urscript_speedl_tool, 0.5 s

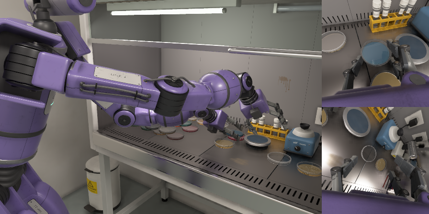R 425 404 1021, 59 77 24, 80 -52 -30, 102. L 347 530 1268, 69 62 37, 62 -24 -75, 77. Camera 566, 0 30 95, 100 0 0

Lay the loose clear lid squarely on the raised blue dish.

speedl(in_tool([0.000, 0.000, 0.000, 0.00, 0.00, 0.00]), a=5) # right
rq_move(52) # right
speedl(in_tool([-0.003, -0.001, 0.012, 0.00, 0.00, 0.00]), a=5) # left
rq_move(114) # left
